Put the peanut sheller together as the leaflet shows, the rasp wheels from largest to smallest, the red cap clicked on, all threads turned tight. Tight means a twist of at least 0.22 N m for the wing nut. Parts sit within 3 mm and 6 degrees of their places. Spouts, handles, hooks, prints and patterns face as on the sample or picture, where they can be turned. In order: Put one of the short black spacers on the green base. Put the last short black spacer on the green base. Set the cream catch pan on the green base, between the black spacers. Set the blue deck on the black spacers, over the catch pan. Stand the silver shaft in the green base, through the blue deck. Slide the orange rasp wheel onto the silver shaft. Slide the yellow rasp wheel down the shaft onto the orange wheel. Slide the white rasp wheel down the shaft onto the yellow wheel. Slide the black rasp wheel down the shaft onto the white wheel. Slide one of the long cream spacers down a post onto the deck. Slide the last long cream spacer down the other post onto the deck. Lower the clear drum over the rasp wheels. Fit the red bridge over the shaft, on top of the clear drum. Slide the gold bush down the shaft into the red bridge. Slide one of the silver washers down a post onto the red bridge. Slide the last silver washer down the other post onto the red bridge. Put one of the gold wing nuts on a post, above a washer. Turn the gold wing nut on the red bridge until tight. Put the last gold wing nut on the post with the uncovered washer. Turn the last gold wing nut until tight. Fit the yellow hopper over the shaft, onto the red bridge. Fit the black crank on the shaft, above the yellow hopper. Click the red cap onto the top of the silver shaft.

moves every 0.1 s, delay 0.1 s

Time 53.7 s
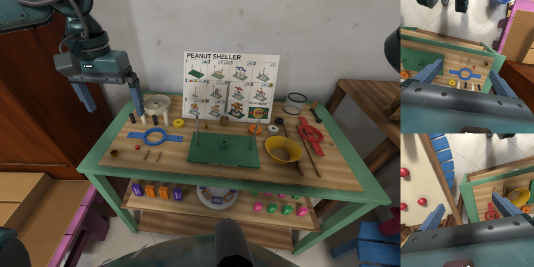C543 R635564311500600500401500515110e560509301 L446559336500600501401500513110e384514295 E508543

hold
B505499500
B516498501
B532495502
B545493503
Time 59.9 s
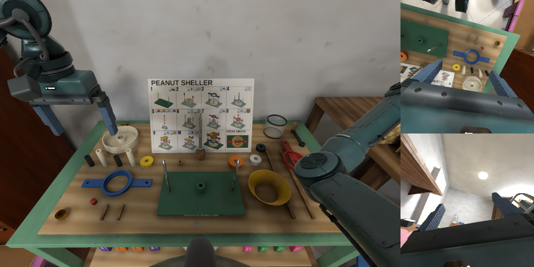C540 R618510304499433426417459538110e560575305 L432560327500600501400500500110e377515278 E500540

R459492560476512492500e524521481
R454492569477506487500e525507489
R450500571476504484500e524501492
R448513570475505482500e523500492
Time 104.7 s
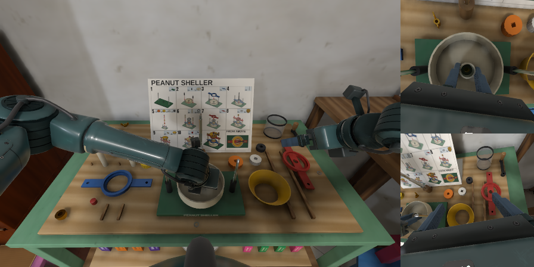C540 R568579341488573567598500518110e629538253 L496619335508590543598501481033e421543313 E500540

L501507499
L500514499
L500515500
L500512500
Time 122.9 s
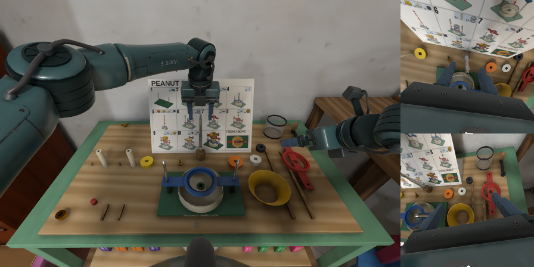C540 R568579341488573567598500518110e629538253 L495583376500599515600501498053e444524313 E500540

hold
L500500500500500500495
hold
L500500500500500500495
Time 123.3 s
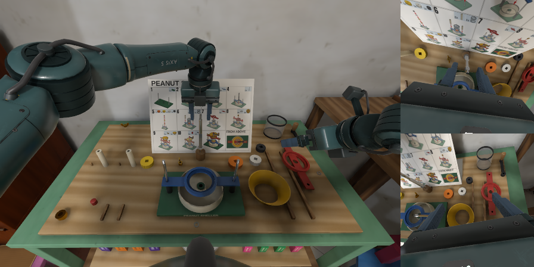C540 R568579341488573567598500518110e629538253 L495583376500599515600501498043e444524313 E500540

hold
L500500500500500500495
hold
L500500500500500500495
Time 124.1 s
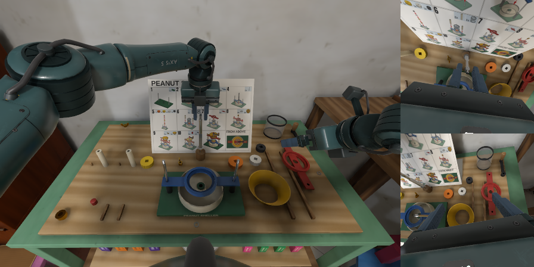C540 R568579341488573567598500518110e629538253 L495583376500599515600501498023e444524313 E500540

hold
L500500500500500500495
hold
L500500500500500500496
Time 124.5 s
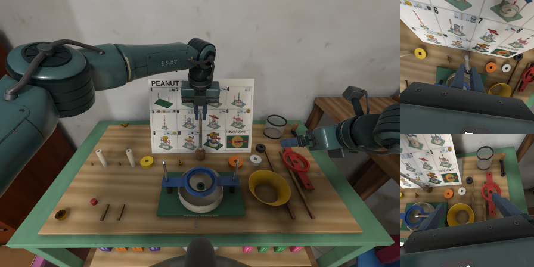C540 R568579341488573567598500518110e629538253 L495583376500599515600501498013e444524313 E500540

hold
L500500500500500500497
hold
hold
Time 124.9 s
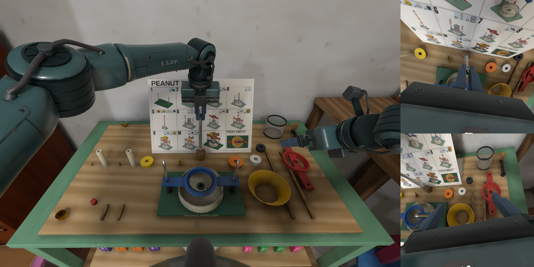C540 R568579341488573567598500518110e629538253 L495583376500599515600501498007e444524313 E500540

hold
L500492500
L500484500
L500477500
L500474499
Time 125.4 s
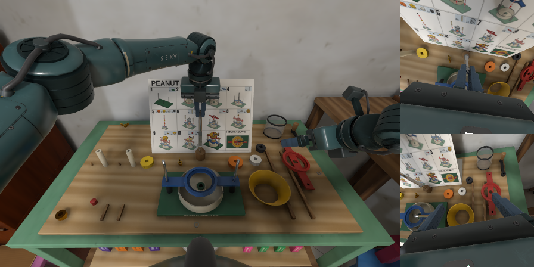C540 R568579341488573567598500518110e629538253 L495578376500599514600501498007e445521312 E500540

L500470497
L500470492
L500474477
L500479463500499500500
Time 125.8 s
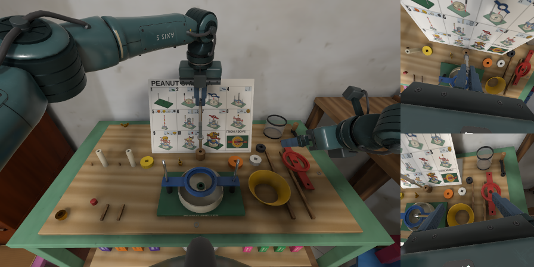C540 R568579341488573567598500518110e628538253 L495566371500599515600501498007e441514310 E500540

L500482453
L500486449500499500500e473476488
L500493448e477479488
L500500448499498500500e481484489
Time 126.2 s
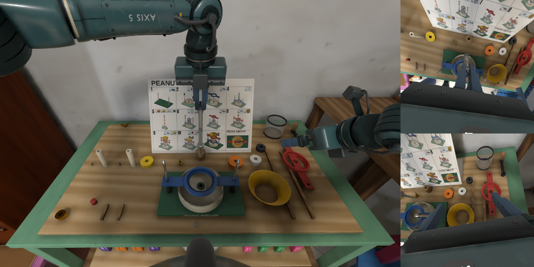C540 R568579341488573567598500518110e629538253 L495560350500599515600501499007e430504306 E500540

L501511455
L501520464
L501522480
L500518493
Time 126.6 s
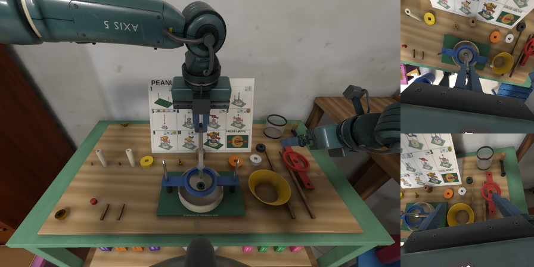C540 R568578341488573567598500518110e629538253 L496566335500599515600500501007e425502304 E500540

L500510498
hold
hold
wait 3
L500499501
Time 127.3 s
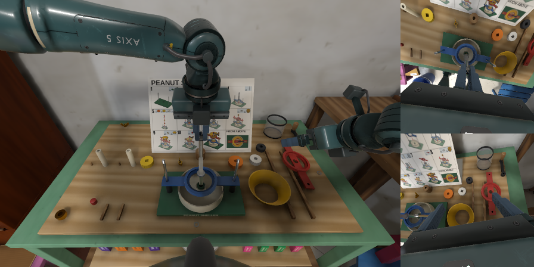C540 R568579341488573567598500518110e629538253 L496569334500599514600500501007e425503305 E500540

hold
L500499500
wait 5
L500504500
L500508500
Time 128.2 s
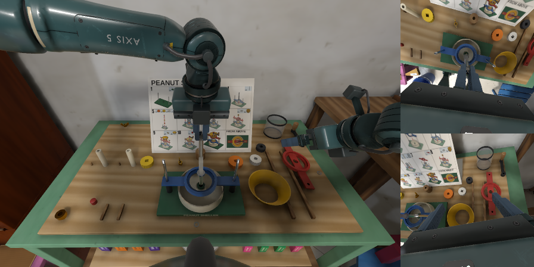C540 R568579341488573567598500518110e629538253 L496569335500599515600500501007e425503305 E500540

L500509499
L500507499
hold
hold
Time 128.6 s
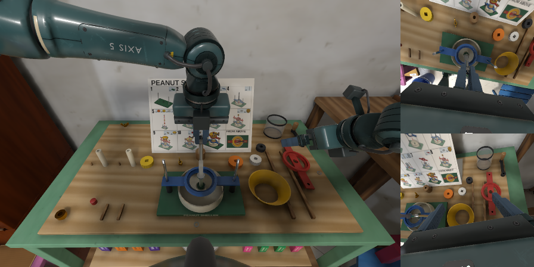C540 R568579341488573567598500518110e629538253 L495573334500599515600500501007e425505306 E500540

hold
L500506500
L500513500
L500514500
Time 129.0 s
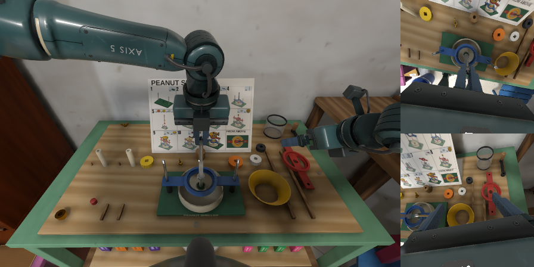C540 R568579341488573567598500518110e629538253 L496575334500599515600500501007e425506306 E500540

L500510500
L500505500
hold
hold
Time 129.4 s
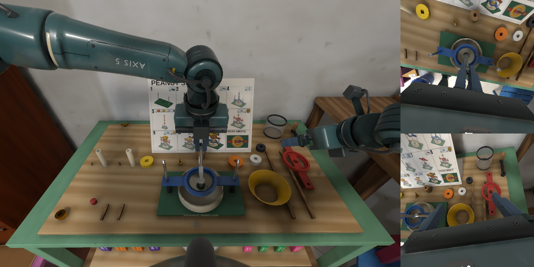C540 R568579341488573567598500518110e629538253 L496579334500599514600500501007e426507307 E500540

L500501500500500500511
hold
hold
hold
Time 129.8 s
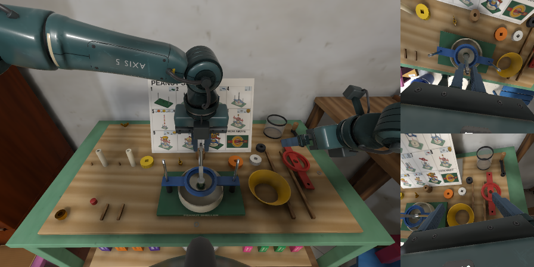C540 R568579341488573567598500518110e629538253 L496579335500599514600500501018e426507307 E500540

hold
hold
R497504502499497500460 L500492500
R495508505498493499460 L500484500
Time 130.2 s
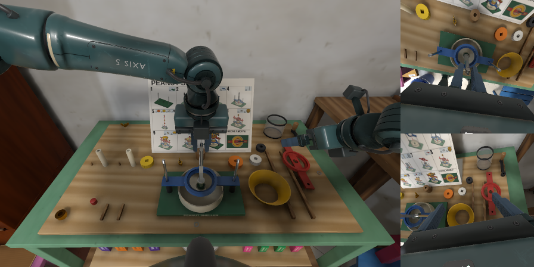C540 R567579341488573567598500518110e628538253 L496579334500599514600500501018e426507307 E500540

R493511507496490498460 L499479500
R491514508496488497468 L496477499501501500500
R489516509496486497500 L484482499503502499500
R489518510495484498500 L469490498505503499500
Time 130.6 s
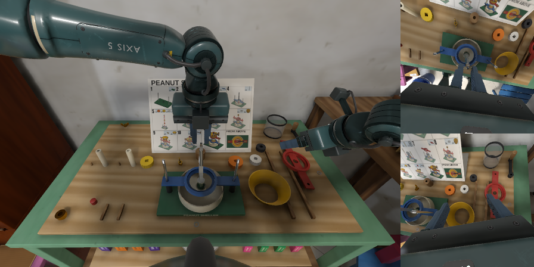C540 R564584344480577560594498534078e627539259 L494569334500599516600500500018e421503304 E500540

R487518511496483498500 L458499497507504499500
R487518510497482499500 L453505496508505498500e450500479
R488518510497482499500 L451508496509505498500
R488518511497482499500 L451508496509505499500
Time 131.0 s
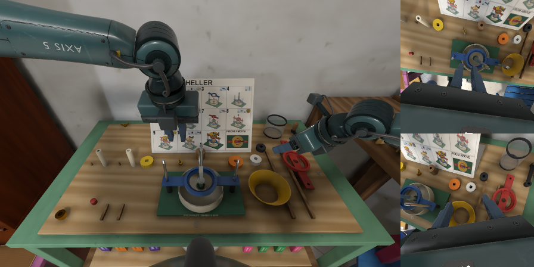C540 R559593349468582548582499557068e624540267 L476570333504596527600498493018e400504295 E500540

R488518511498482500500 L451509496509505499500
R488518510499482501500 L452508496508505499500
R488517510499482501500 L451508495508504499500
R488517510500482502500e488507520 L451508496509504499500e457526453
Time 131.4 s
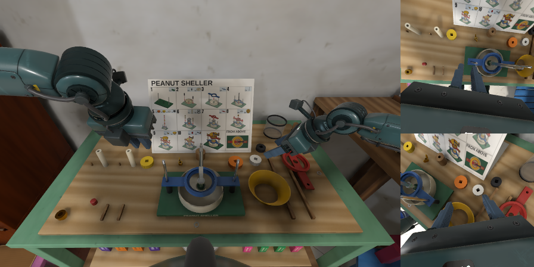C540 R554601354456583535564501577068e620544275 L455573331508592539599497485018e379513280 E500540

R488518510500482503500 L451508496509505500500
R489517511501483503500 L452507496509505500500
R489517511502483503500 L455507496508504500500
R488517510502482504500 L461506496507503500500
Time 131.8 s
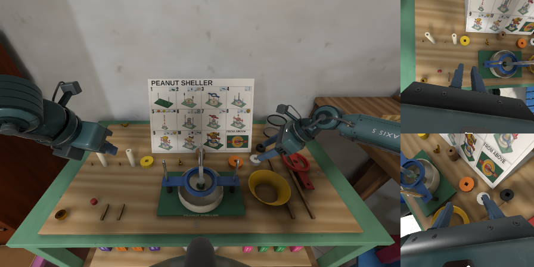C540 R548608358445581522541503591068e614549284 L434577329513586550598499478018e364528256 E500540

R488517510502482505500 L470504498505502500500
R489516511503484506500 L479503499504501500500
R490514509503486506500 L489502499
R491512507503488505500
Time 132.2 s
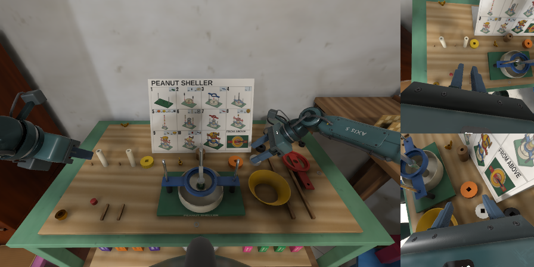C540 R543615363435575509517503599068e605557291 L422578328514582556597500475018e361537244 E500540

R493510507503490504500
R494509506502492503500
R497505503501496502500
R499501501501499501500
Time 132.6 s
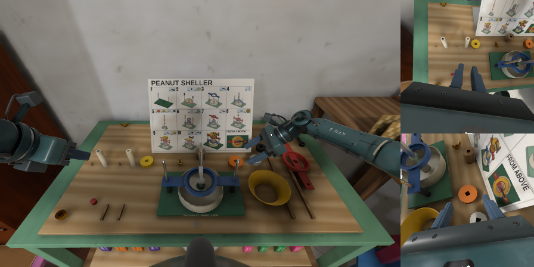C540 R540619365430571502503500600068e599561295 L422579328514582556597500475018e361537244 E500540

hold
hold
hold
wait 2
R496504500
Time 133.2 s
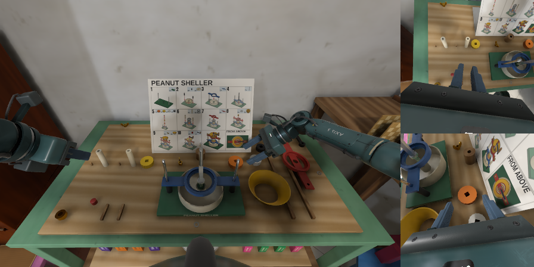C540 R540620365430571502502499600068e599561295 L422578328514582556597500475018e361537244 E500540

R491509500
R486515499
R484517500
R485516500500500499500
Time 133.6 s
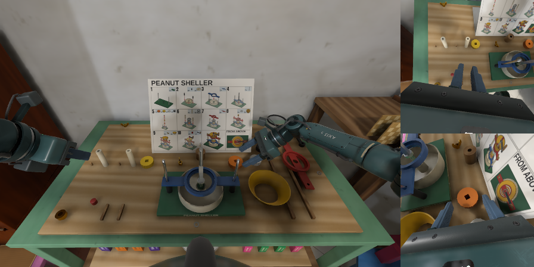C540 R535625365430571502502500600068e596564296 L422578328514582556597500475018e361537244 E500540

R487513500
R489510500
R492508500
hold
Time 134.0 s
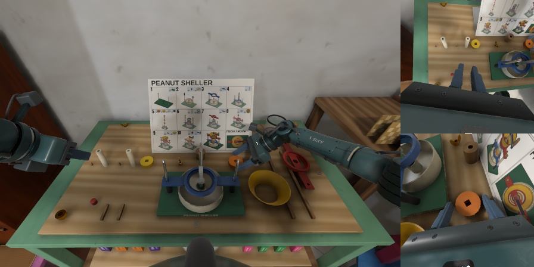C540 R530630365430572502502500600068e592566297 L422578328514582556597500475018e361537244 E500540

R499501500
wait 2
R500500500500500500497
hold
R500500500500500500497
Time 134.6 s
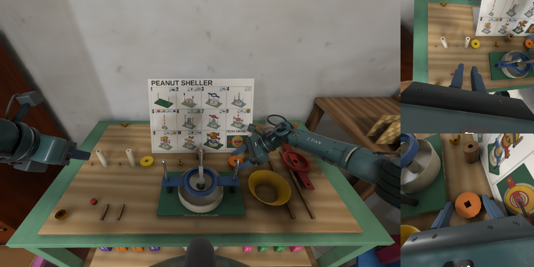C540 R530630365430572502502499600065e592566297 L422578328514582556597500475018e361537244 E500540

hold
R500500500500500500497
hold
R500500500500500500497
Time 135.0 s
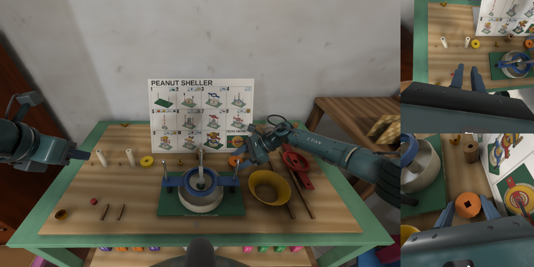C540 R530630365430572502502499600060e592566297 L422578328514582556597500475018e361537244 E500540

hold
R500500500500500500497
hold
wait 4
R500492500
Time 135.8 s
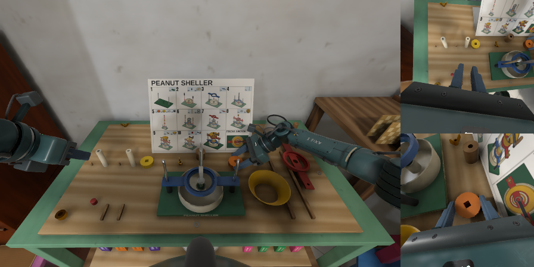C540 R530630365430572502502499600055e592566297 L422578328514582556597500475018e361537244 E500540

R500484500
R498478498498504498500
R495477496496509495500
R493478494495513493500e514474499
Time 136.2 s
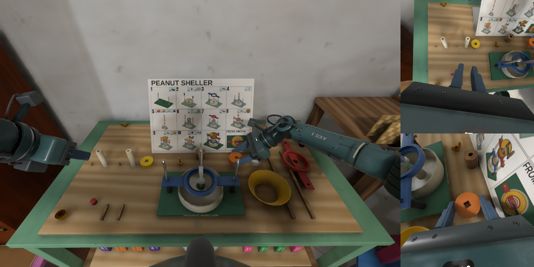C540 R529622364433574504509502600055e596561297 L422578328514582556597500475018e361537244 E500540

R493479493495515492500
R493480492496515492500
R492481492496516493500
R492480492496517493500
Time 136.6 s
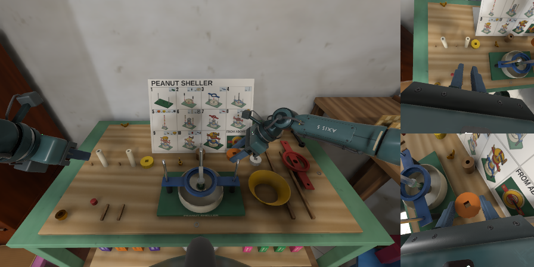C540 R526613361444582514532505595055e601549296 L422579328514582556597500475018e361537244 E500540

R492480492496517494500
R493480493497517494500
R493480492498517494500
R492480492498517495500
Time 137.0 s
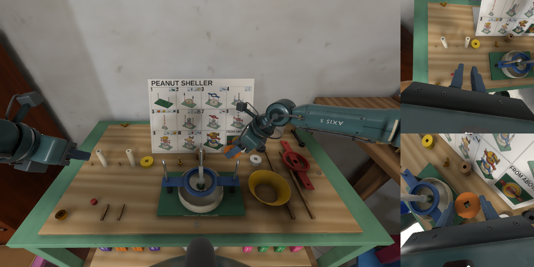C540 R522604358457587524555505583055e601539297 L422579328514582556597500475018e361537244 E500540

R493480492499518496500
R493480493500518496500
R493479493500518496500
R492479492500518497500
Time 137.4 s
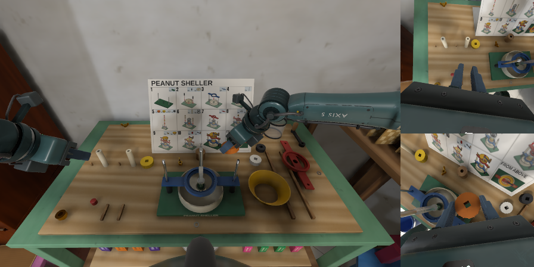C540 R519595355470589534575501566055e598530299 L422579328514582556597500475018e361537244 E500540

R492479492501518497500e487479505
R493479493502518498500
R493479493503518498500
R492479492504518498500
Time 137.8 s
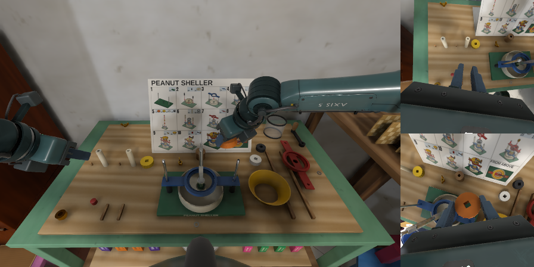C540 R516586352483589543590496543055e593522301 L422578328514582556597500475018e361537244 E500540

R492479492504518499500
R491480491505518500500
R491481491505517500500
R490481490506517500500
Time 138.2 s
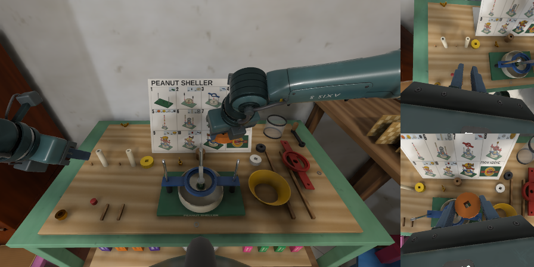C540 R512577348497585552598493517055e585515303 L422578328514582556597500475018e361537244 E500540

R489481489506517500500
R487482488507516500500
R485483488507516501500e469482503
R484484487508516502500e466483502
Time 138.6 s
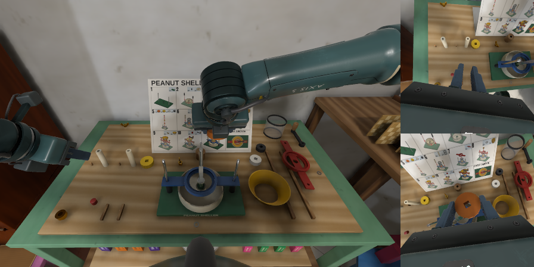C540 R506569343510579560599494492055e574508305 L422578328514582556597500475018e361537244 E500540

R483486485509516502500e464488503
R482490484509515502500e463492503
R482495486508512502500
R488505491505508501500
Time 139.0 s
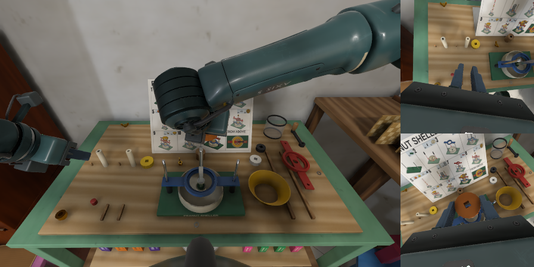C540 R499565337521571567595499470055e558504306 L422579328514582556597500475018e361537244 E500540

R495512496
R500510500
hold
hold
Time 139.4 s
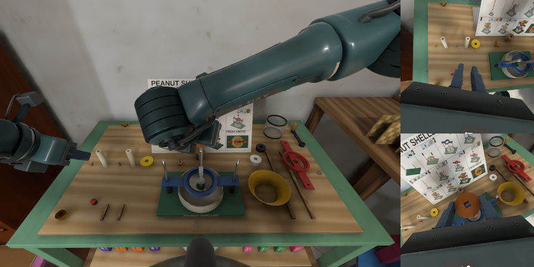C540 R497568336523570567595500467055e555506307 L422579328514582556597500475018e361537244 E500540

hold
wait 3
R500507500
R500514500
R499518499
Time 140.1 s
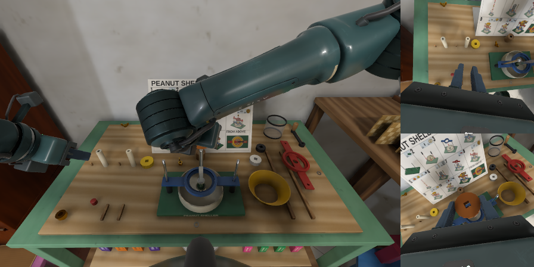C540 R497571336523571567595500467055e555508308 L422579328514582556597500475018e361537244 E500540

R499518500
R500520500
R500522500
R500529499
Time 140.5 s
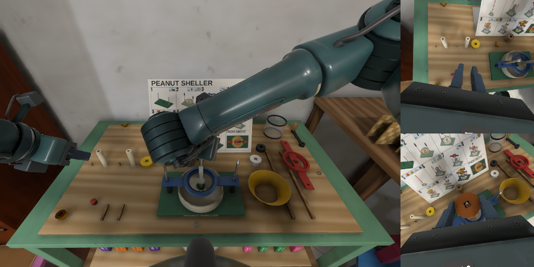C540 R497579336523571567595500467055e553511309 L422579328514582556597500475018e361537244 E500540

R500534500
R500532500
R500526500e493513503
R500526499e491512502
